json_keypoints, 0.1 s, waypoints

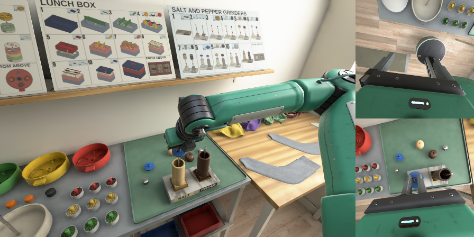R 501 -183 225, 49 -1 -87, 0 -100 1, 15. L 335 383 336, 0 0 -100, 0 -100 0, 110. Base. Head -22 30. Camera 138 -33 567, 80 -32 -50, -37 -93 0
{"right": {"points": [441.3, -182.0, 329.0, 500.6, -165.6, 224.5, 500.6, -200.2, 224.8]}, "left": {"points": [335.6, 383.1, 455.6, 335.3, 317.9, 335.7, 335.1, 447.9, 335.5]}, "base": [0.0, 0.0, 0.000], "head": [-0.382, 0.524]}

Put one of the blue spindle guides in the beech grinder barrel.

{"right": {"points": [441.4, -181.2, 307.1, 500.6, -171.6, 202.7, 500.6, -192.0, 202.8]}, "left": {"points": [335.6, 382.2, 455.7, 335.6, 317.3, 335.6, 335.4, 447.3, 335.8]}, "base": [-0.2, -0.1, -0.001], "head": [-0.379, 0.541]}
